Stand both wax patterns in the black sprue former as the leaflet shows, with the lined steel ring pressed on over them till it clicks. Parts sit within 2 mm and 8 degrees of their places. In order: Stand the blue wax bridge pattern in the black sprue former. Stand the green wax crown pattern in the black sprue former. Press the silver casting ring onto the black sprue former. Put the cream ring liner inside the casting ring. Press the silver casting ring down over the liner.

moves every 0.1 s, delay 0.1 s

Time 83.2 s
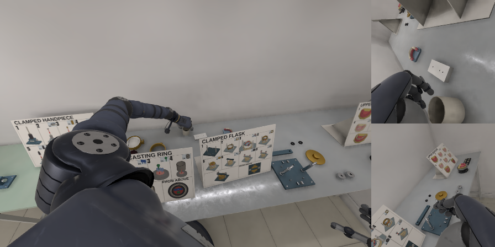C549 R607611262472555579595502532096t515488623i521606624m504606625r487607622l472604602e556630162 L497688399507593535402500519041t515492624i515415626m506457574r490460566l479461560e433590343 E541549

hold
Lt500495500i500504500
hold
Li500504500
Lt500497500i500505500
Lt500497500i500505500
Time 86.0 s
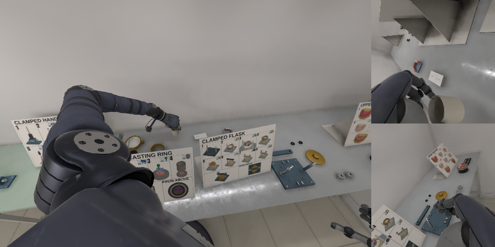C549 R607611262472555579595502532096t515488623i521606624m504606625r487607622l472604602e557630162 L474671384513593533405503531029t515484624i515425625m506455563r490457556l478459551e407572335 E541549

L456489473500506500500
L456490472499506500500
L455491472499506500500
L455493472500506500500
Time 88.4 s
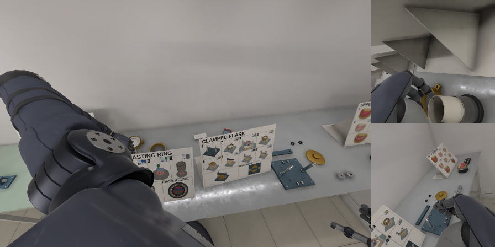C549 R607611262472555579595502532096t515488623i521606624m504606625r487607622l472604602e556630162 L416676347519594530417499555029t515484624i515425625m506455563r490457556l478459551e393556324 E541549

L500517500
L500517500
L501513500
L500508500
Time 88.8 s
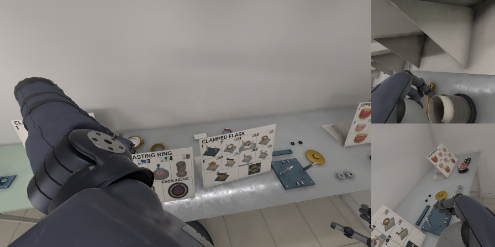C549 R607611262472555579595502532096t515488623i521606624m504606625r487607622l472604602e556630161 L416682347519594530417499555029t515484624i515425625m506455563r490457556l478459551e395561326 E541549

L499504500t499488499i501512498l500499500
L500501499
hold
L500500500
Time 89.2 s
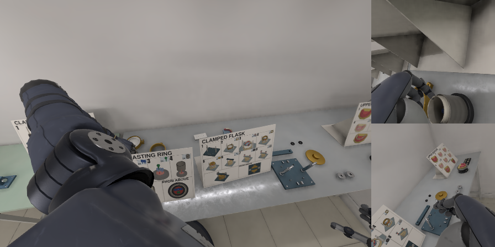C549 R607611262472555579595502532096t515488623i521606624m504606625r487607622l472604602e556630162 L416684347519594530417499555029t513484624i515425625m506455563r490457556l478458551e396563327 E541549

Lt501491499i501509499
Lt500497500i500503500
Lt500501500i500499500
Lt500502500i500498500
Lt500503500i500497500
Lt500504500i500497500
hold
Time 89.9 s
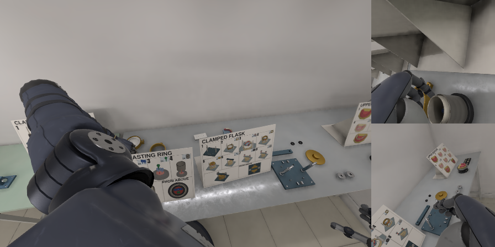C549 R607611262472555579595502532096t515488623i521606624m504606625r487607622l472604602e556630162 L416684347519594530417499555034t513487625i515422625m506455563r490457556l478458551e396563327 E541549

Lt501501500i500498500m500501505r500502504l501502502
Lm500500506r500501504l501503504
Lt501499500m500500506r500502507l500501504
Lt501499500m500500506l500501503
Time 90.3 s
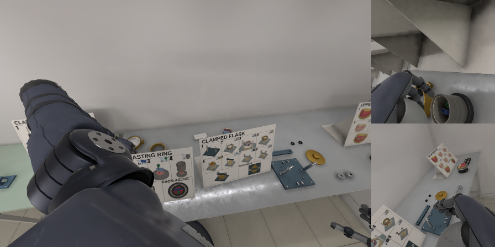C549 R607611262472555579595502532096t515488623i521606624m504606625r487607622l472604602e556630162 L416684347519594530417499555036t514489625i515419625m506455568r490458559l478460554e396563327 E541549

Lm500501505r500500503
Lr500500502l500500502
L500498500t500504500i500495500r500500502l501500502
L500488500t500512500i500487500m500500501
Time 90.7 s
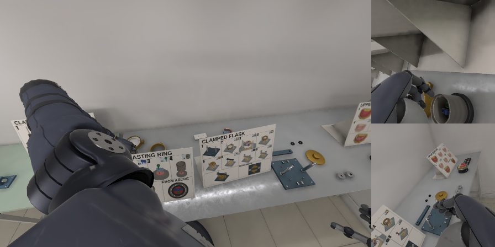C549 R607611262472555579595502532096t515488623i521606624m504606625r487607622l472604602e556630162 L416684347519594530417499555035t515488625i515419625m506456573r490459564l478461556e396563327 E541549

L501478502500501500500t500518500i500482500r500500502l500500502
L504470506499502501500l500500502
L507465509
L509462512499501501500
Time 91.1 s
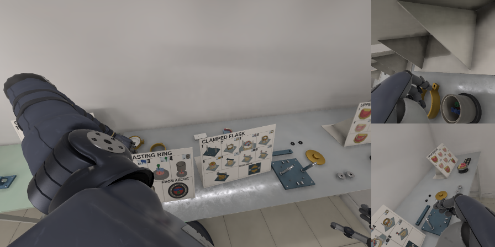C549 R607611262472555579595502532096t515488623i521606624m504606625r487607622l472604602e556630162 L417673349518594529418499557063t515506625i515400625m506456574r490459566l478461559e393553322 E541549

L511461513
L511462513500500500500e492478484
L509466511501499498500e494481486
L507471510e496485489
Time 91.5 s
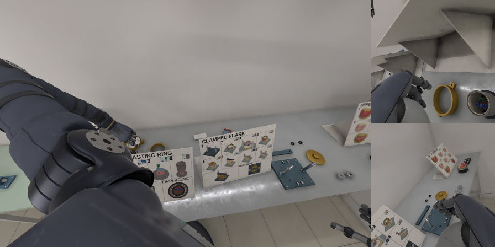C549 R607611262472555579595502532096t515488623i521606624m504606625r487607622l472604602e556630162 L421656355518594529418498557064t515507625i515400625m506456574r490459566l479461559e389542316 E541549

L505477508500499499500e498488493
L503487505500499499500
hold
hold
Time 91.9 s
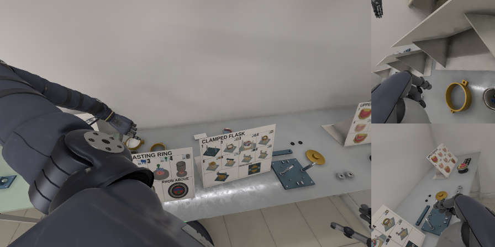C549 R607611262472555579595502532096t515488623i521606624m504606625r487607622l472604602e556630162 L423649357519594530417499556064t515507625i515400625m506456574r490459566l479461559e389539314 E541549

L500500500
hold
hold
hold
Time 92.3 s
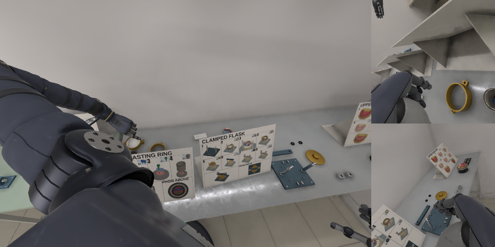C549 R607611262472555579595502532096t515488623i521606624m504606625r487607622l472604602e556630162 L423649357519594530417499556064t515507625i515400625m506456574r490459566l479461559e389539314 E541549

hold
hold
hold
hold
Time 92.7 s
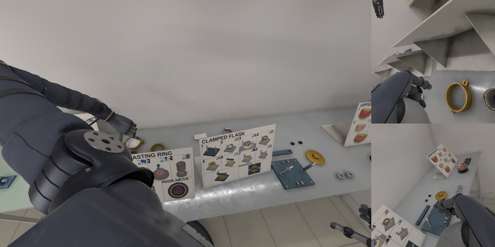C549 R607611262472555579595502532096t515488623i521606624m504606625r487607622l472604602e556630162 L423649357519594530417499556064t515507625i515400625m506456574r490459566l479461559e389539314 E541549

done
